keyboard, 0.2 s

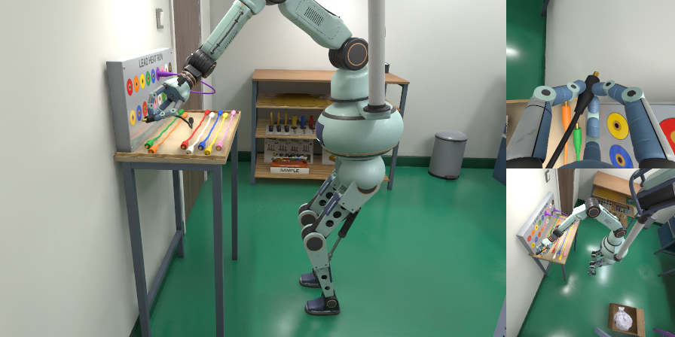R -307 282 1188, -55 56 -62, -83 -30 47, 14, tips 0 -16 147, 9 5 143, -12 13 146. Base. Camera 1245, 1 36 93, 100 -1 0

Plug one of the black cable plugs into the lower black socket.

> d4 r28 w17 k3 e8 l2 x14 thumb 0 -1 1 index 2 1 2 middle -2 1 2
